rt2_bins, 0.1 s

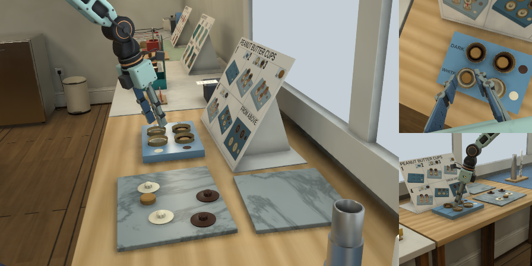R 558 201 71, 31 7 -95, 24 -97 0, 45. Camera 149 -833 436, 44 82 -36, 87 -49 -5

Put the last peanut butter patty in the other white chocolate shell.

0 124 120 138 127 130 130 172
